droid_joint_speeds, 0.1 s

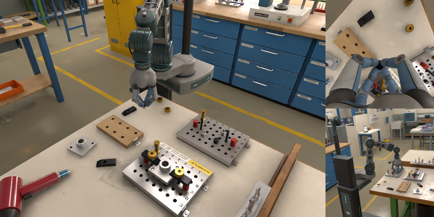R joints 92 -35 -1 118 1 63 -71, 219 -421 150, 0 -1 -100, 97 23 0, 15, tips 0 -18 154, 17 0 155, 0 16 155, -17 0 155. Torso joints 582. Base. Camera 838 -917 703, -57 56 -60, 70 72 0

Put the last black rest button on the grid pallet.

[-0.47, -0.17, -0.19, 0.19, -0.01, -0.01, 0.65, 1.00, 0.000, 0.000, 0.000, 0.000, 0.000, 0.000, 0.000, 0.000, 0.000, 0.000, 0.000, 0.000, 0.001, 0.000, 0.000, 0.00]
